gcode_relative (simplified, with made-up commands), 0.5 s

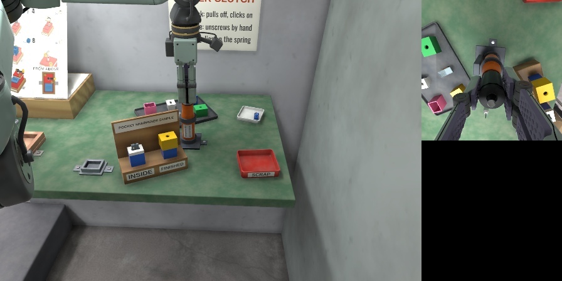R 723 49 917, 0 0 -100, -82 -57 0, 29. Base. Camera 130 -399 1290, 69 44 -58, 54 -84 1

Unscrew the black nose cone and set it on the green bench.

G91 G1 X0.4 Y0.0 Z11.8 A0.0 B0.1 C0.5 S18.0
